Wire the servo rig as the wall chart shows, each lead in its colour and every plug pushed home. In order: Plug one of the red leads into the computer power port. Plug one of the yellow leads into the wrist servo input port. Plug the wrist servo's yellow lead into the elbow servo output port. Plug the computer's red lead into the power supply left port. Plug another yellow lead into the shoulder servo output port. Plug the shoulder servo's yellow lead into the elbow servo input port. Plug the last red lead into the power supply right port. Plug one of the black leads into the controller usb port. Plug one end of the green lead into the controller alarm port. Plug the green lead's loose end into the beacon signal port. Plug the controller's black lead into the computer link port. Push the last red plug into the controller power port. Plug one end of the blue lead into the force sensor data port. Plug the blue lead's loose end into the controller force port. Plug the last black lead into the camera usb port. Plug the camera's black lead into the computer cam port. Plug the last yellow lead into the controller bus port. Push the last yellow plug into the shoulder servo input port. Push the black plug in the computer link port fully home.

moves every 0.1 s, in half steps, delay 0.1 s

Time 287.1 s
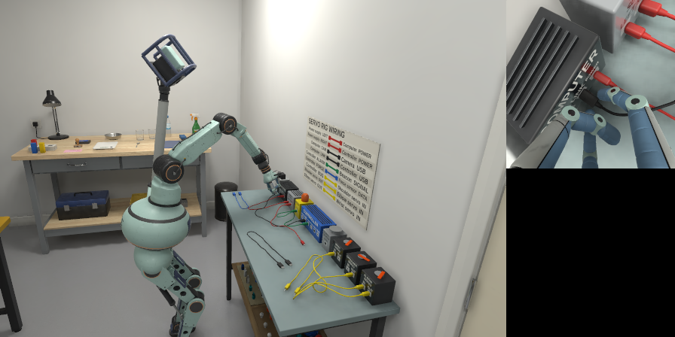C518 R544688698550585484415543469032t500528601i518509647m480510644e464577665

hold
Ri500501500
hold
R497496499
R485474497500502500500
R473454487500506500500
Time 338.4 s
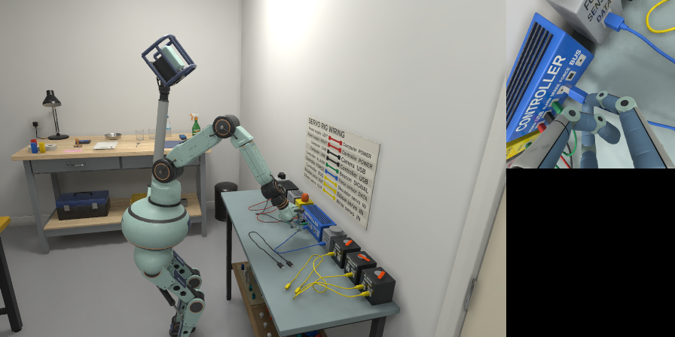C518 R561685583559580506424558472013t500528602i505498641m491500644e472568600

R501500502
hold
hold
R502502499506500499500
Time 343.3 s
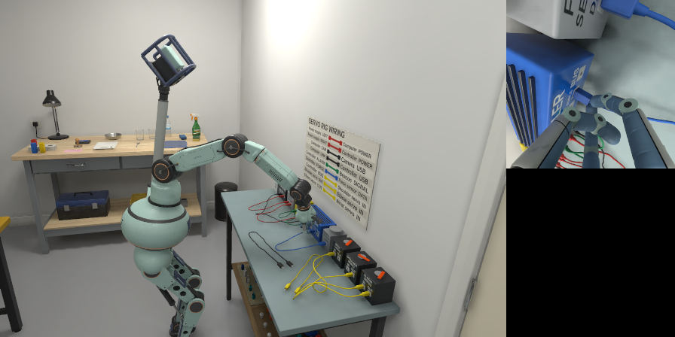C518 R571687585527593527405529495015t500528601i506505642m491507645e483588594

R512504505
R513502504
hold
hold
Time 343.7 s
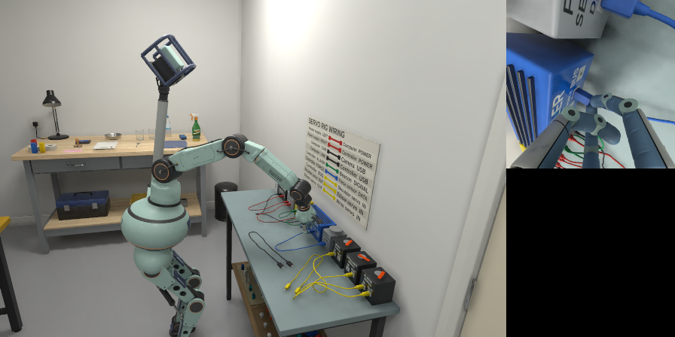C518 R571688585527593527404529495016t500528601i506505642m491507645e483588594

hold
R508502503
R504502503
R498502501
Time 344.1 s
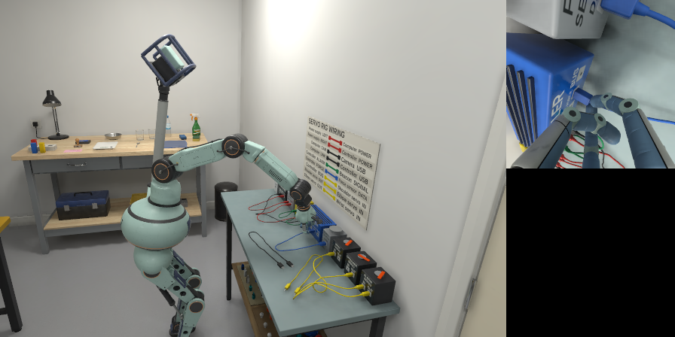C518 R571688585527593527405529495015t500528601i506505642m491506645e483588594

R496502500
R496500500
R496500500
R496500500
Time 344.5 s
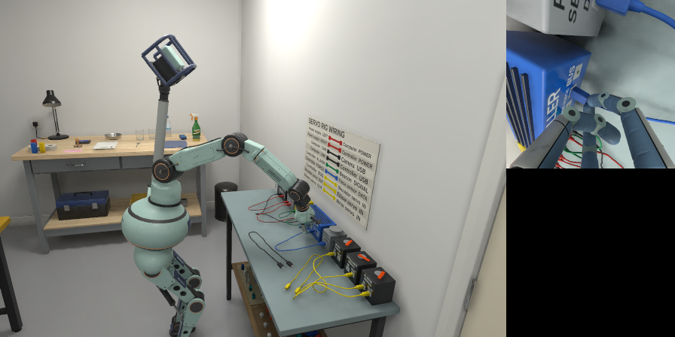C518 R570688585527592527405530495013t500528601i505500641m491502644e482587594

hold
R497498499
hold
hold
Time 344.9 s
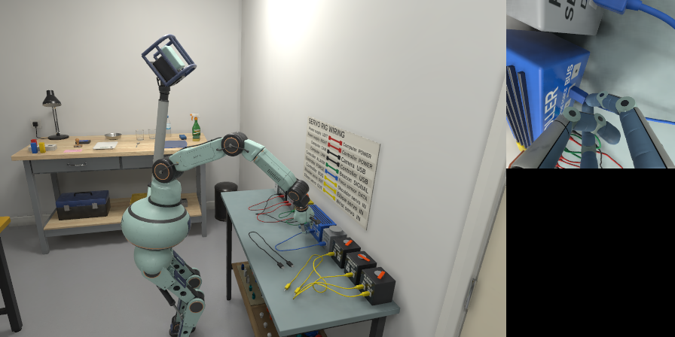C518 R569688584528592527405530495013t500528601i505498641m491500643e482586594

Rt500500499i507504503m496503500
Ri510505501m492505499
Ri508505499m492505499
Rt500500501i510507502m490506501
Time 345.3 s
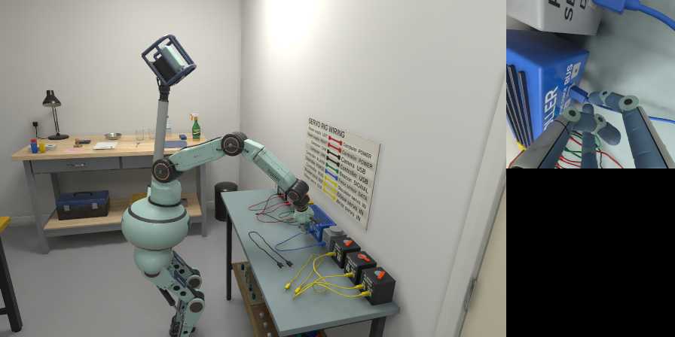C518 R569688584528592527405530495020t500528600i511501642m487503642e482586594

Ri509508504m493506503
Rt500500502i505507505m498505504
Ri501504503
hold
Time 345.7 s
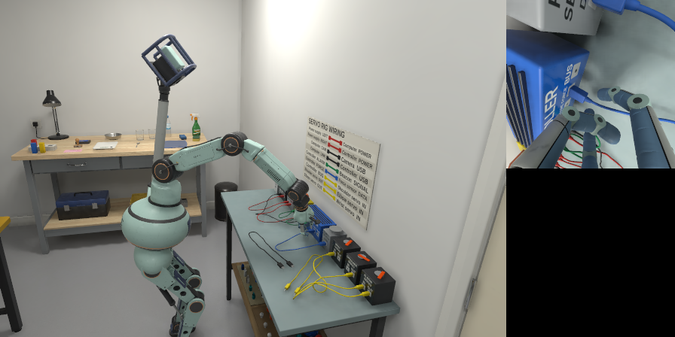C518 R569688584528592527405530495033t500528602i520509645m480510646e482586594

Rm502500501
hold
Ri499500501m501500500
hold
R499496498
R490476489500502500500
R481456481501508497500
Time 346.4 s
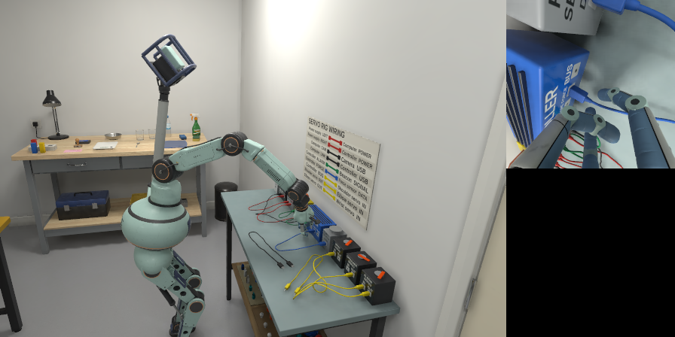C518 R569688584528592527405530495031t500528603i518510647m482510647e482586594

R474458473502518495500
R471472466503526492500
R470482464502532490500
R467488463500532491500
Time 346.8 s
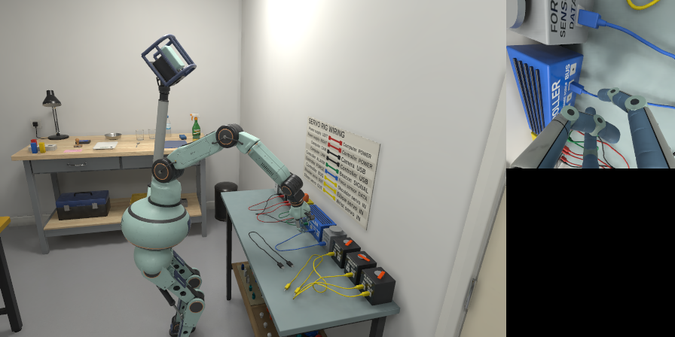C518 R564679578535591524406534507031t500529602i518510647m482510647e476575593

R466492461498532492500
R465496460496534493500
R463498460495534496500
R463498459495532496500
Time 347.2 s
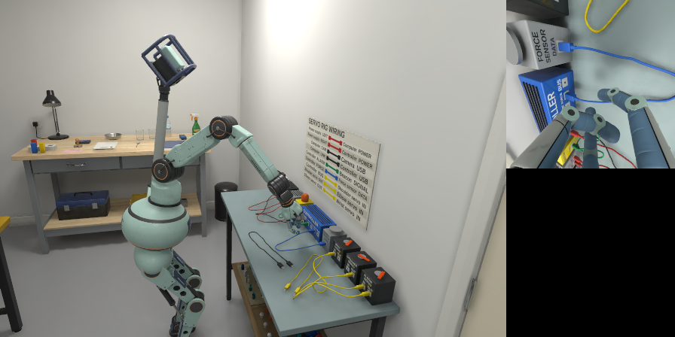C518 R557677570546588513414541530031t500528603i518510647m482510647e469567593

R464498458493532495500
R462500457491534496500
R463502459489532497500
R464504458490532498500
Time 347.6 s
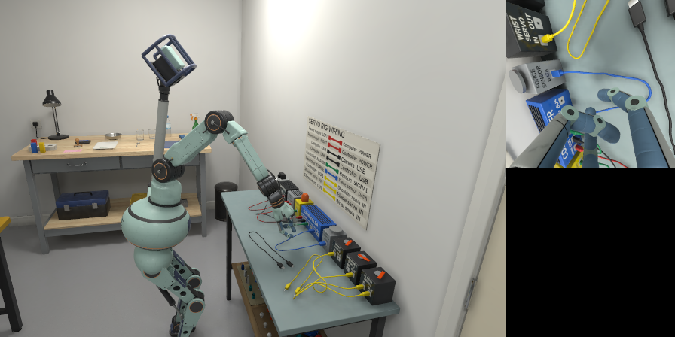C518 R549677560550586496425546549031t500529602i518510647m482510647e464561593

R464506458488534499500
R465512460488534499500
R467516463487532500500
R470522464486532503500
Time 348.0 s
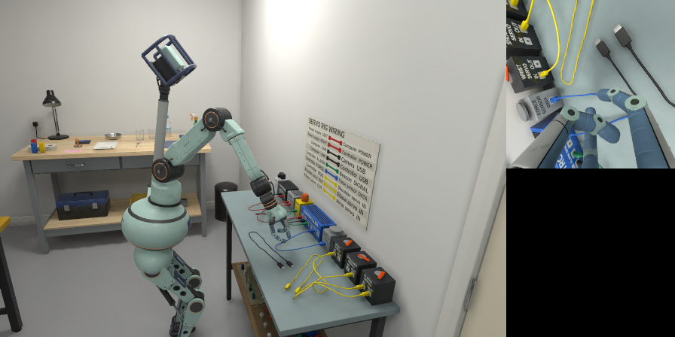C518 R541678550548585477440551562031t500528603i518510647m482510647e462559594

R472526467487530505500
R473530469488530506500
R477530474488526506500
R483528480488522506500
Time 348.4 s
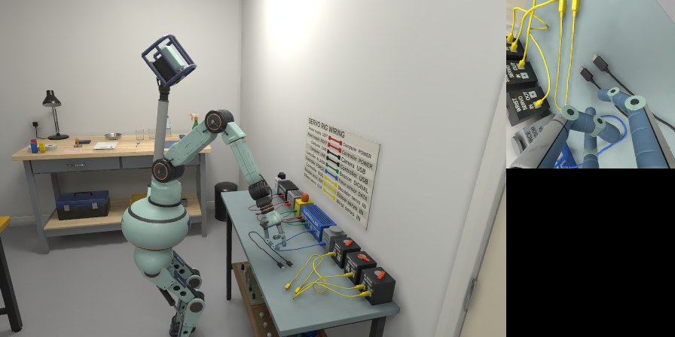C518 R534683542538583459454556569031t500528603i518510647m482510647e465562594

R488524486491518505500
R493518490493512504500
R497510495495506503500
hold
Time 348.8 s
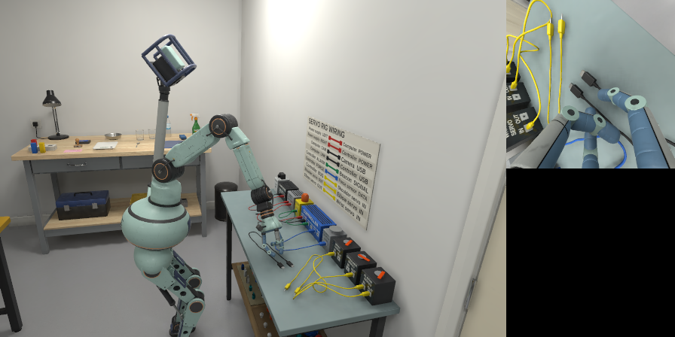C518 R531688538529581448461559571031t500528602i518510647m482510647e469567594

hold
hold
R504498473500502500500
R510496450500504500500
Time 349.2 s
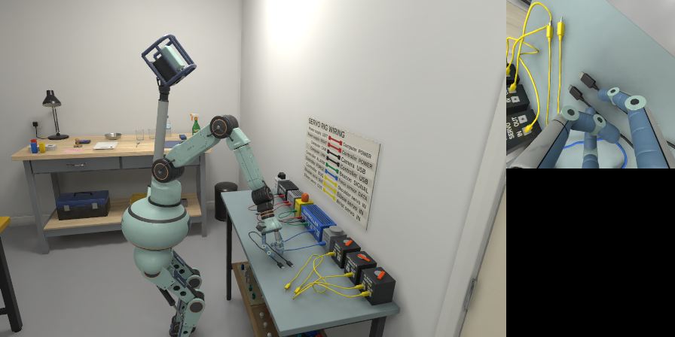C518 R531689538528580447461560570031t500528603i518510647m482510647e470567595

R509508452
R506520472
R502522487
R503516496499500498500
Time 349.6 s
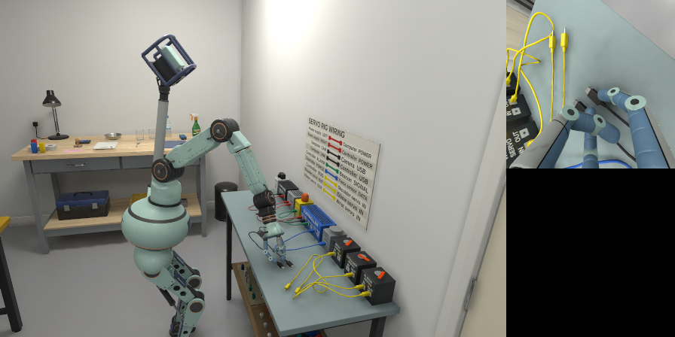C518 R532691529527580447463559571031t500529602i518510647m482510647e471571590

R500510500
hold
hold
R500500500
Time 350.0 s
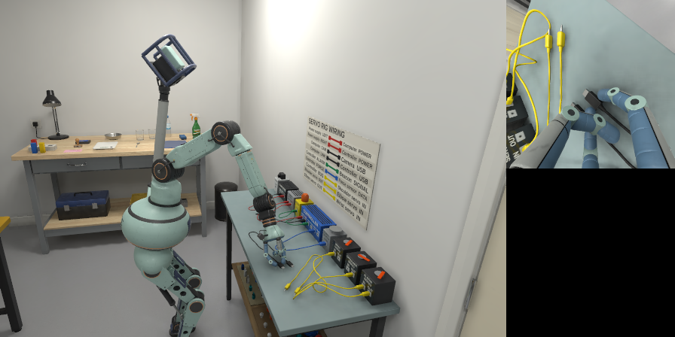C518 R532693528527580447463560571031t500528603i518510647m482510647e472572589

R500502500
R500504500
R500504500
R500504500i500502499m500501500
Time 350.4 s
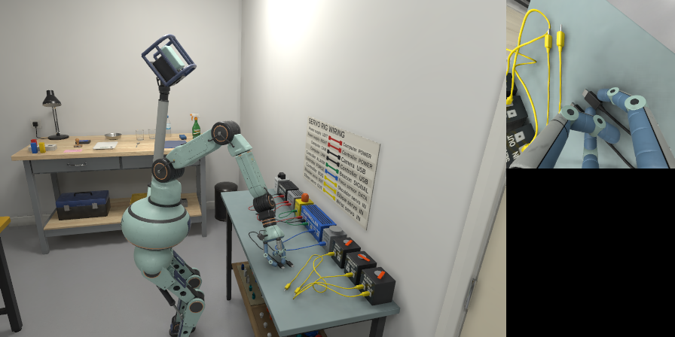C518 R532693528527580447463560571030t500529602i518509647m482510646e472573589

hold
R502504499i500504500m500503501
Ri501504501m499504501
R500504500i501505502m498505502
Ri501505503m498506502
hold
